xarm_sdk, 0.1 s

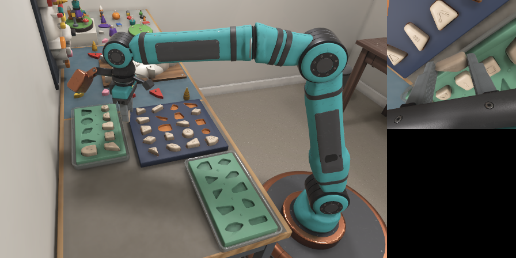R 763 -300 91, 0 0 -100, 41 91 0, 44. Base. Camera 824 493 673, -27 -72 -64, -95 31 6
arm.set_servo_cartesian([763.5, -299.9, 91.4, -179.9, 0.1, 155.8])
arm.set_gripper_position(337)
base.move(0.0, 0.0, 0.0)

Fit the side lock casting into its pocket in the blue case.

arm.set_servo_cartesian([707.9, -317.3, 91.3, -179.9, 0.0, 186.3])
arm.set_gripper_position(259)
base.move(0.1, 0.0, 0.0)
